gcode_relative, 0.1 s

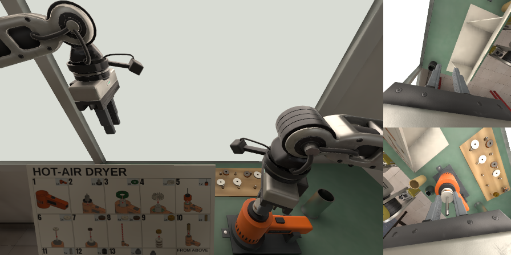R 327 -119 1007, 0 0 -100, 98 -21 0, 28. L 400 260 1131, 0 0 -100, -97 -24 0, 28. Base. Head 9 37. Camera 126 14 1358, 79 13 -61, 16 -99 0

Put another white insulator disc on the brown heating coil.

T1 G91 G1 X0.0 Y-0.1 Z-0.9 A0.0 B0.0 C0.0 S38.7
